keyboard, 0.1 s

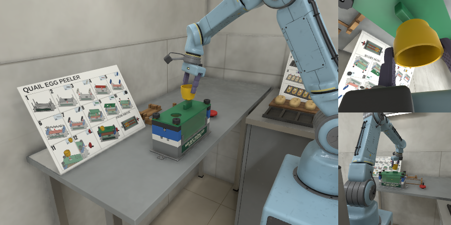R 61 259 901, -23 97 -11, 44 1 -90, 56. Base. Camera 474, 0 38 93, 100 0 0

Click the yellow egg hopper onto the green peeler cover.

> a12 f7 s17 x9
